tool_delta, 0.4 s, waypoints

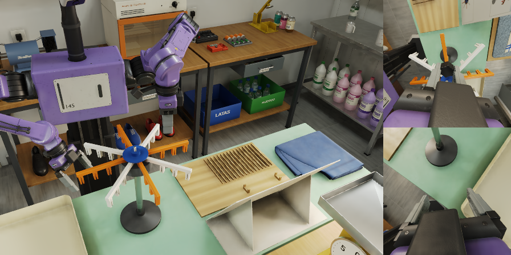R -362 876 847, 53 83 -17, -32 1 -95, 94. L -53 613 827, 1 100 0, 14 0 -99, 31. Base. Camera 1006, 2 60 80, 100 -3 0

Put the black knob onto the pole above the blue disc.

R500500500 L423521504500499458469 B500500500
